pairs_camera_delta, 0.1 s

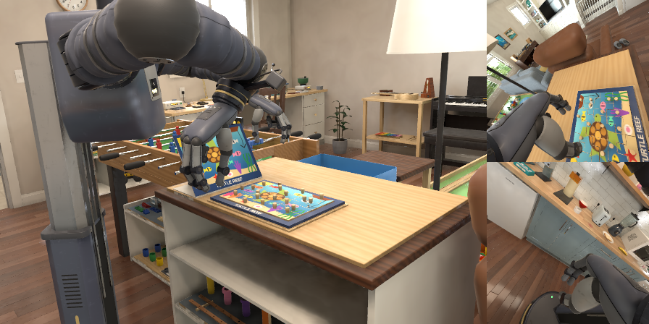R -57 34 743, 6 97 25, -80 20 -57, 19, tips 15 30 124, 24 64 125, 6 64 126, -10 41 66, -22 39 59. L 81 -71 1270, 5 97 25, -97 -1 22, 63, tips 15 -8 125, 24 -86 125, 6 -86 125, -10 -40 66, -22 -39 59. Base. Camera 473, -5 -97 -25

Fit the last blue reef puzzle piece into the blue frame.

done
